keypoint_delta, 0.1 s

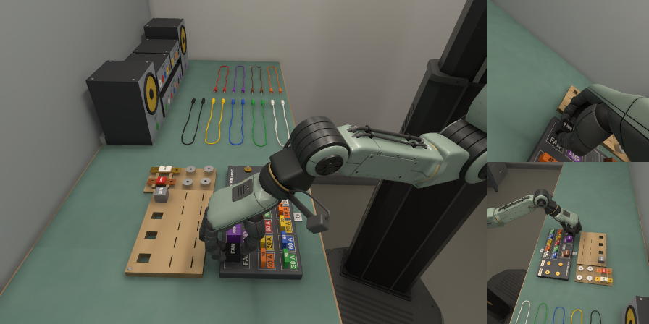R -12 472 313, -2 100 -1, -100 -2 -2, 23, tips 19 35 148, 31 77 150, 9 76 150, -13 52 68. Base. Camera 525, 1 63 77, 100 -2 0

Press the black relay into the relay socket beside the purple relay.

R500504500485500500515501500t502517495i499492497m499491496r500499500 B500500500
